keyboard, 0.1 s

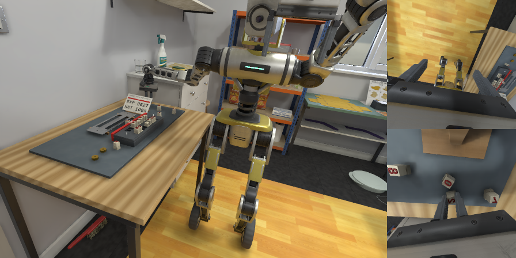R -260 450 1306, 0 100 0, -100 0 3, 17. L 230 27 495, 0 100 0, -95 0 31, 110. Base. Camera 491, 4 43 90, 100 -9 0

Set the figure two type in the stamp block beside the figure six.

R> r6 x4
